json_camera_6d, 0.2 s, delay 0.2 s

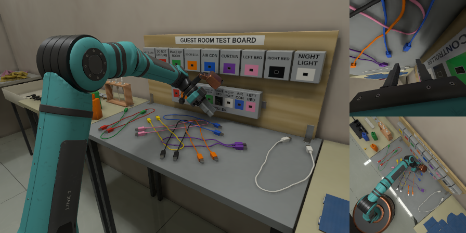R 167 -21 971, 70 71 -1, 39 -38 84, 43. Camera 446, -5 -92 -39
{"arm": {"position": [0.167, -0.021, 0.971], "rotation": [-0.594, 0.590, 0.547, 0.395, -0.378, 0.837], "gripper": 0.043}}

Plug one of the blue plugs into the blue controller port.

{"arm": {"position": [0.172, -0.016, 0.979], "rotation": [-0.568, 0.603, 0.561, 0.418, -0.376, 0.827], "gripper": 0.043}}
